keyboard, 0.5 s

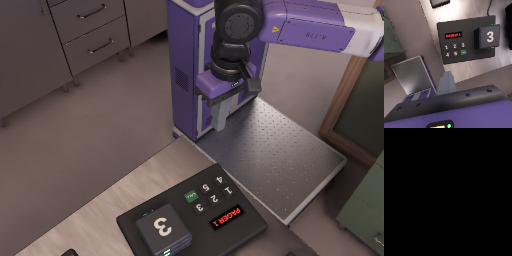R 58 599 497, -6 100 -4, -79 -7 -61, 0. Camera 789, 0 78 63, 100 0 0

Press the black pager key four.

> d8 f78 s43 k2 e4 j2
